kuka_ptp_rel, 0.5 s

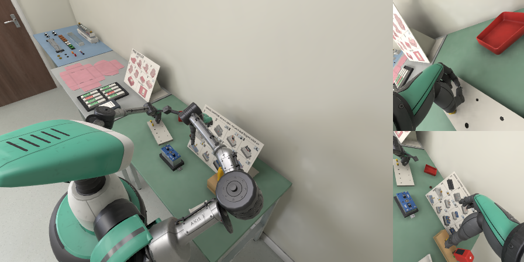R joints 120 23 -99 102 86 -63 56, 455 71 373, 1 1 -100, 88 48 1, 96, tips 15 -12 123, 21 106 124, 4 106 125, -13 107 122, -28 104 102. L joints 66 56 -92 45 62 -36 56, 549 606 22, 0 1 -100, -70 -71 0, 0, tips 18 -35 106, 19 -54 108, 6 -44 65, -10 -41 58, -22 -41 52. Torso joints 369. Base. Camera 26 -442 1036, 45 55 -70, 77 -64 -1

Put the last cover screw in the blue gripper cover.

L: PTP_REL {A1 3.13, A2 10.93, A3 0.17, A4 25.61, A5 -13.56, A6 -13.24, A7 20.64}
